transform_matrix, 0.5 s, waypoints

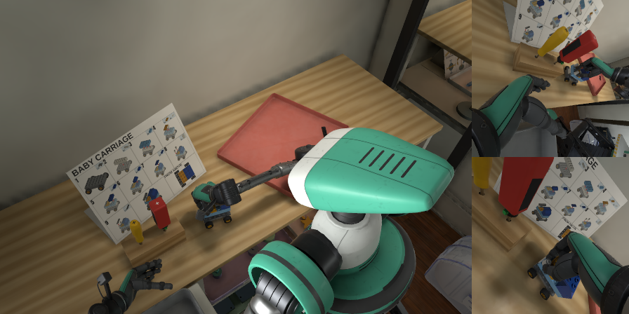R 468 105 91, 2 0 -100, 100 3 2, 4, tips 15 32 125, 16 58 126, 7 45 63, -10 43 56, -22 42 50. L 375 345 121, -41 -87 -27, -85 27 45, 96, tips 15 12 123, 21 -106 124, 4 -106 125, -13 -107 122, -28 -104 102. Base. Camera -112 535 1225, 45 -45 -77, -71 -70 0
right matrix: -0.030 0.999 0.023 0.468 1.000 0.030 -0.002 0.105 -0.003 0.023 -1.000 0.091; gripper: 0.004; thumb: 0.015 0.032 0.125; index: 0.016 0.058 0.126; middle: 0.007 0.045 0.063; ring: -0.010 0.043 0.056; little: -0.022 0.042 0.050
left matrix: 0.323 -0.851 -0.413 0.375 -0.415 0.266 -0.870 0.345 0.851 0.452 -0.267 0.121; gripper: 0.096; thumb: 0.015 0.012 0.123; index: 0.021 -0.106 0.124; middle: 0.004 -0.106 0.125; ring: -0.013 -0.107 0.122; little: -0.028 -0.104 0.102
base: 0.000 0.000 0.000

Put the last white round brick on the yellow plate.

right matrix: -0.029 0.999 0.028 0.468 1.000 0.030 -0.010 0.104 -0.010 0.028 -1.000 0.094; gripper: 0.014; thumb: 0.015 0.023 0.125; index: 0.015 0.069 0.126; middle: 0.007 0.043 0.066; ring: -0.010 0.041 0.060; little: -0.022 0.041 0.053
left matrix: 0.323 -0.851 -0.414 0.375 -0.415 0.266 -0.870 0.345 0.851 0.453 -0.267 0.121
